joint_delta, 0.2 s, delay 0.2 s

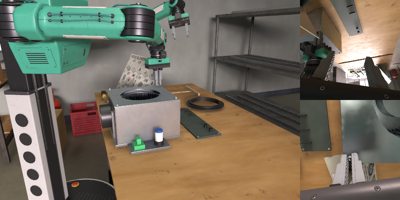R joints 88 1 -99 93 -93 81 147, 479 128 176, 0 -1 -100, -82 -58 0, 7. L joints 78 68 -62 101 115 -80 -60, 578 327 384, 15 -60 -79, 98 0 18, 56. Torso joints 703. Base. Camera 637 -953 439, -17 94 -30, 98 17 -3

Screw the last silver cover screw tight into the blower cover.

R500500500499501501498512 B500500500
